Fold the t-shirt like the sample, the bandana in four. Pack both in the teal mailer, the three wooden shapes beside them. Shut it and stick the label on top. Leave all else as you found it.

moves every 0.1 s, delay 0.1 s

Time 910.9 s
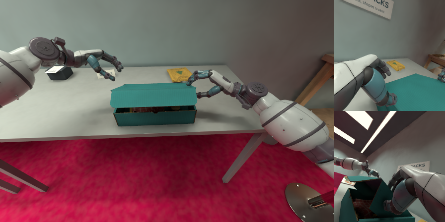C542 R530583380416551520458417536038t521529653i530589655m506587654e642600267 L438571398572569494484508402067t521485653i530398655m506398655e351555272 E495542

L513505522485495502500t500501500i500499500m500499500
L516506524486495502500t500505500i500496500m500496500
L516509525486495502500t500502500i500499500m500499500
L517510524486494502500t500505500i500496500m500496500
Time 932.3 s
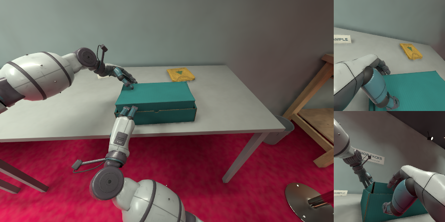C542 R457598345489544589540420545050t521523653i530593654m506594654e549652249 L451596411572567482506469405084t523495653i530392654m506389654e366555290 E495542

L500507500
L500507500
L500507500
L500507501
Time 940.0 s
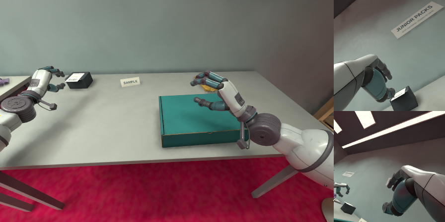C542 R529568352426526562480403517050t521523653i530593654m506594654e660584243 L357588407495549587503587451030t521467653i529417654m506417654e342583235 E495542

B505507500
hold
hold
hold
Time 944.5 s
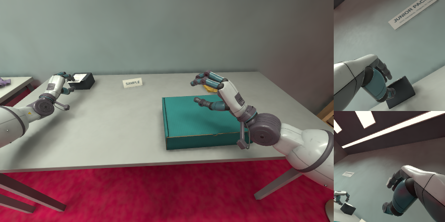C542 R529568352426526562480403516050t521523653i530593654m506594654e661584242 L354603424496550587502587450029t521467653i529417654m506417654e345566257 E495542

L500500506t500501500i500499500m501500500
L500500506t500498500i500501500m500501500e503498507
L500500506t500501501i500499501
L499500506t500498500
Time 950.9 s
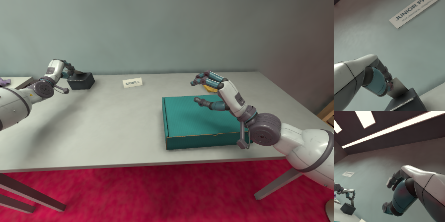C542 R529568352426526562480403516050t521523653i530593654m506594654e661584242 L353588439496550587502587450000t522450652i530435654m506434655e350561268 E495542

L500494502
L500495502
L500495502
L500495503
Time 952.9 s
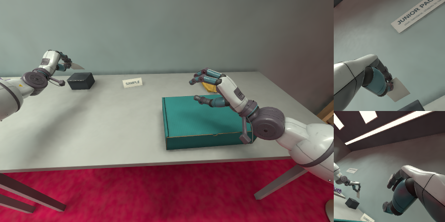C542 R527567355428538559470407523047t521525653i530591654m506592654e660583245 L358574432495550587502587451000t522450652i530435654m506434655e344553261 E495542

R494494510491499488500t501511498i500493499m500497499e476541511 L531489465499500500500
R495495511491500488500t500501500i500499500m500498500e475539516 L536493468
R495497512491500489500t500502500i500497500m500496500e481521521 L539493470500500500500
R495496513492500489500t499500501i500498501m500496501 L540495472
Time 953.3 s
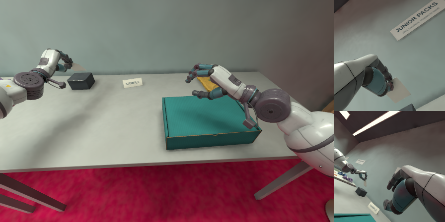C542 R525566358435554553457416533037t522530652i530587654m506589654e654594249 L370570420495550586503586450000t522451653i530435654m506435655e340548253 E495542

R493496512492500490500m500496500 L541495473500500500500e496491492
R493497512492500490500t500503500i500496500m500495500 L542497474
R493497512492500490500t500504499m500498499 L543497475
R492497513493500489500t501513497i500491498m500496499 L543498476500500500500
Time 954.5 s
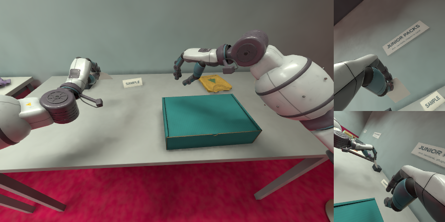C542 R514567375469592524426461554021t522538653i530578654m506580654e632583293 L423568385493550587505587451000t522451653i530435654m506435655e339547253 E495542

R484505518492499489500t500503500i500497500m500495500 L543502476e510504520
R484506519492500489500 L543502476e512503523
R483507519492500489500t500505499i500497499m500499500 L543502476e514505525
R482509519492500489500t500499500i500499500m500499500 L543504476e516508527
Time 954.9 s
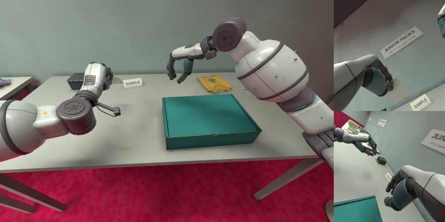C542 R508570382482597513421477557015t522540653i530575654m506576654e623578303 L439568377493550587504587451000t522451653i530435654m506435655e343548259 E495542

R482508519492499490500t500499500 L542504478e519509529
R485507516494499492500t500504499i500497499m500497499 L534504482499499500500
R490504511496500494500t500499500i500499500m500499500 L524503488
R495502505t500499500 L512501493
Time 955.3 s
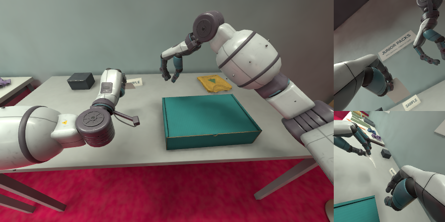C542 R502574389496600502418495557010t522543652i530573654m506574654e608572314 L455570367493550586505586450000t522451653i530435654m506435655e351553271 E495542

Rt500506498i500496499m500498499
Rt501515496i499490497m500495498
Rt502519494i499488495m500494497
Rt500493502i500504501m500501501
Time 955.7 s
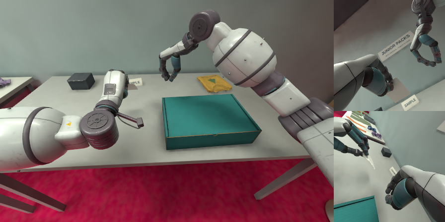C542 R502573389497600502418496558000t522551650i530567652m506571653e608571315 L456570367493550586505586450000t522451653i530435654m506435655e351553272 E495542

Rt499491503i500505502
R500500501t500492503 L500500501
Rt500496502i500503501
Rt500499501
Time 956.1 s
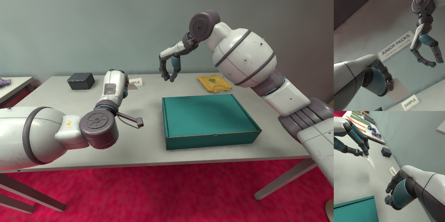C542 R502573389496600502418496558010t522543653i529573654m506573654e608571315 L456570367493550586505586450000t522451653i530435654m506435655e351553272 E495542

hold
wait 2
B499497500
B498493500
R501500500 L501500500 B497489500
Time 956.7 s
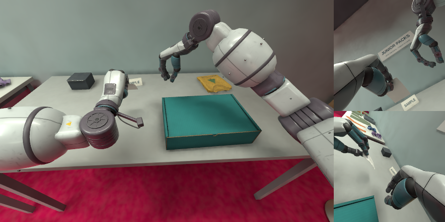C542 R502574389497600502418496558010t521543653i529574654m506573654e608571315 L456570367493550586505586450000t522451653i530435654m506435655e352553272 E495542

R502500500 B496485500
B496481500
B495477500
B494474500
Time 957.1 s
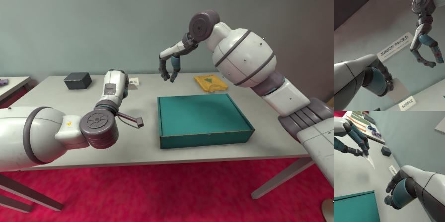C542 R502574390497600502418496558010t521543653i529574654m506573654e608572315 L456570367493550586505586450000t522451653i530435654m506435655e352553272 E495542

B492472500
B492469501
B491467501
B491465500
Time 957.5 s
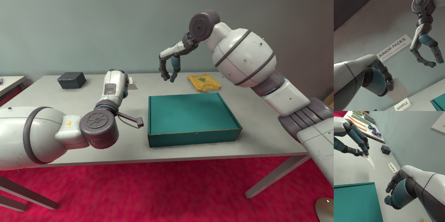C542 R502573390497600502418496558010t521543653i529574654m506573654e608572315 L456570367493550586505586450000t522451653i530435654m506435655e351553272 E495542

B490463500
B490461500
B490460501
B490459500
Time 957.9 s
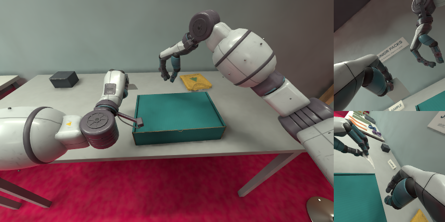C542 R502574390496600502418496558010t521543653i529574654m506573654e607572315 L456570367493550586505586450000t522451653i530435654m506435655e351553272 E495542

B490459500
B490460500
B490460500
B490461500
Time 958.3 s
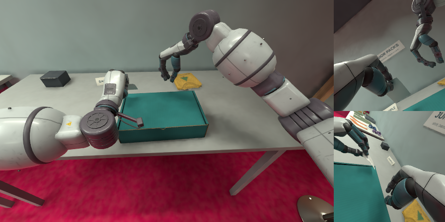C542 R502574390496600502418496558010t521543653i529574654m506573654e607572315 L456570367493550586505586450000t522451653i530435654m506435655e351553272 E495542

B490462501
B490463501
B491465500
B492468500
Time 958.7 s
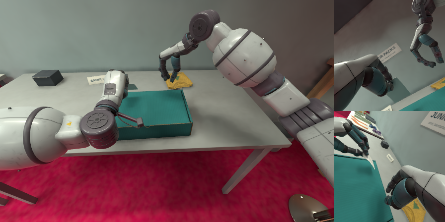C542 R502574390496600502418496558010t521543653i529574654m506573654e607572315 L456570367493550586505586450000t522451653i530435654m506435655e351553272 E495542

B493471500
B493473500
B494476500
B495480500
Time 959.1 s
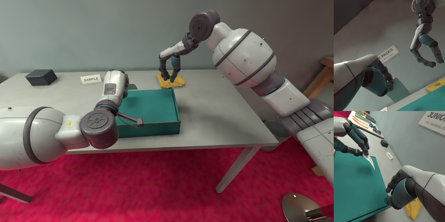C542 R502574389496600502418496558010t521543653i529574654m506573654e607572315 L456570367493550586505586450000t522451653i530435654m506435655e351553272 E495542

B496483500
Lt502490497i499509496 B496487500
B497491500
B499495500
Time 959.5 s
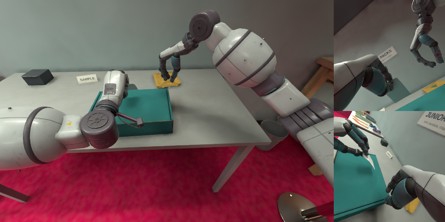C542 R502574389496600502418496558010t521543653i529574654m506573654e607572315 L456570367493550586505586450000t522451653i529435654m506435655e351553272 E495542

hold
hold
hold
hold
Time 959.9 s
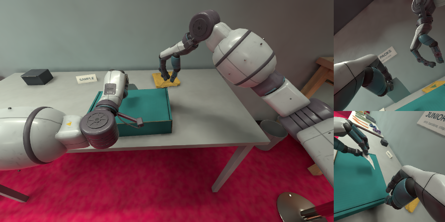C542 R502574389496600502418496558010t521543653i529574654m506573654e608572315 L456570367493550586505586450000t522451653i529435654m506435655e351553272 E495542

hold
hold
hold
hold
R497501500 L500502500
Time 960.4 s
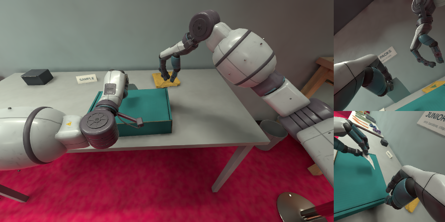C542 R502574390496600502418496558010t521543653i529574654m506573654e607572315 L456570367493550586505586450000t522451653i529435654m506435655e351553272 E495542

R493502499 L499505500
R489503498 L499509500
R487504498 L498511499
R486504498 L499512499
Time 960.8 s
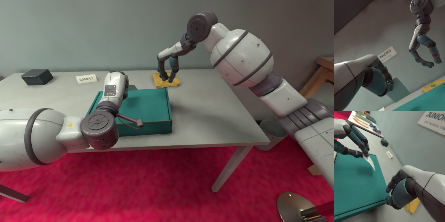C542 R498574389496600502418496557010t521543653i529574654m506573654e605572316 L456573367493550586505586450000t522451653i529435654m506435655e351555272 E495542

R486505498 L499511500
R485504498 L500511500
R485505498 L500511499e500502500
R485504498 L499512499
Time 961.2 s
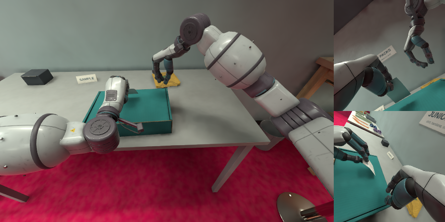C542 R492576388496600502418496557010t521543653i529574654m506573654e601573318 L456578367493550586505586450000t522451653i529435654m506435655e351557271 E495542

R486504498 L499511499
R486504498 L500512499
R486504498 L500511498
R486505499 L500510496
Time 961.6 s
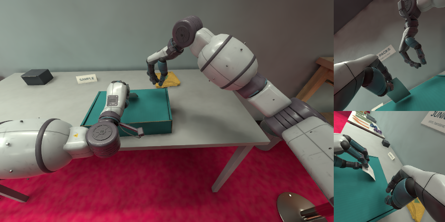C542 R486578387497600502418496557010t521543653i529574654m506573654e597574319 L455582367493550586505586450000t522451653i529435654m506435655e352560271 E495542

R485504498 L500509495
R485504498 L501509494e500502500
R486504498 L501510493
R486505498 L501510493
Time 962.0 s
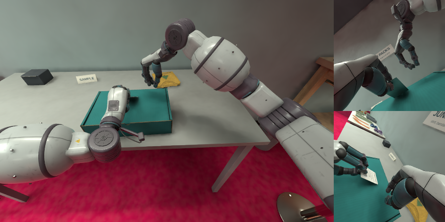C542 R481580387497600502418496557010t521543653i529574654m506573654e594575320 L456586365493550586505586450000t522451653i529435654m506435655e352561270 E495542

R485505498 L500510494
R485504498500500499500 L500510494
R487504498 L500509494
R489503498 L501507496
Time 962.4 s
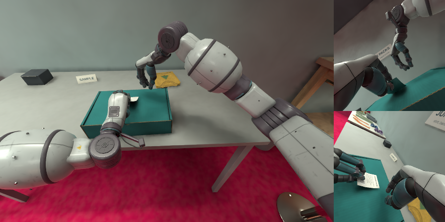C542 R475581386497600502418497557010t521543653i529574654m506573654e590576321 L456590362493550586505586450000t522451653i529435654m506435655e352563270 E495542

R492503499 L501506497
R496501500
hold
hold
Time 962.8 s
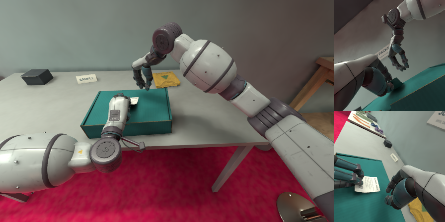C542 R472582385498600502418497558010t521543653i529574654m506573654e587576322 L456592360493550586505586450000t522451653i529435654m506435655e352565269 E495542

hold
hold
hold
R500500499
hold
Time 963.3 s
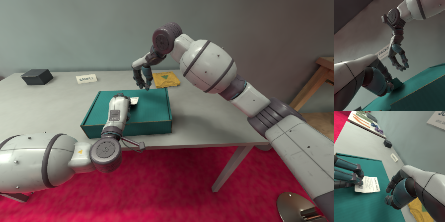C542 R472582385497600502418497558010t521543653i529574654m506573654e587576322 L456592360493550586505586450000t522451653i529435654m506435655e352565269 E495542

L500500499
hold
Lt501490497m500504497
R498500500
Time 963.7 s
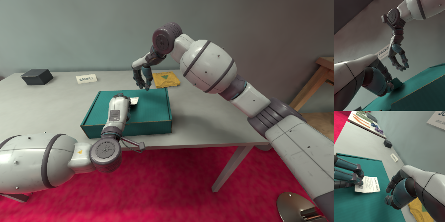C542 R472582385497600502418497558010t521543653i529574654m506573654e587576322 L456592360493550586505586450000t522451653i529435654m506435655e352565269 E495542

R493500498e497497502
R487501497
R483502496
R480505495
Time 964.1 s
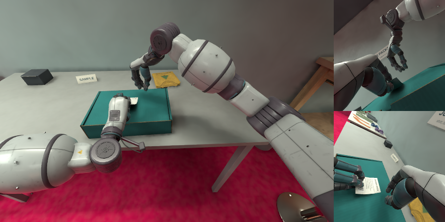C542 R468583384497600502418497558010t521543653i529574654m506573654e584575323 L456592360493550586505586450000t522451653i529435654m506434654e352565269 E495542

R480507495
R481509495
R482509494
R484511494
